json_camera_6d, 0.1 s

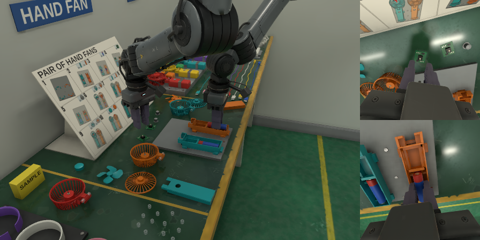R 124 11 934, 2 86 50, 34 -48 81, 17. L -127 8 910, 1 87 50, 70 -37 62, 23. Base. Camera 524, -2 -87 -50
{"right": {"position": [0.124, 0.011, 0.934], "rotation": [-0.940, -0.154, 0.304, 0.340, -0.479, 0.809], "gripper": 0.017}, "left": {"position": [-0.127, 0.008, 0.910], "rotation": [-0.719, -0.339, 0.607, 0.695, -0.369, 0.617], "gripper": 0.023}, "base": [0.000, 0.000, 0.000]}

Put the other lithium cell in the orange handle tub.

{"right": {"position": [0.124, 0.011, 0.934], "rotation": [-0.940, -0.155, 0.304, 0.341, -0.477, 0.810], "gripper": 0.032}, "left": {"position": [-0.127, 0.008, 0.910], "rotation": [-0.719, -0.340, 0.607, 0.695, -0.369, 0.617], "gripper": 0.023}, "base": [0.000, 0.000, 0.000]}
